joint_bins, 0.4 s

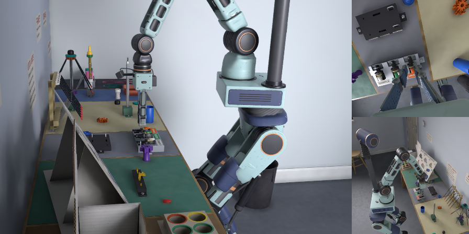R joints -19 31 2 123 -3 27 14, 401 142 812, -1 0 -100, 16 -99 0, 21. Torso joints 323. Base. Camera 346 1745 1322, -4 -95 -30, -100 3 4

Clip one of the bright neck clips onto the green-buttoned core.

132 158 128 64 128 162 123 57 128 128 128 128
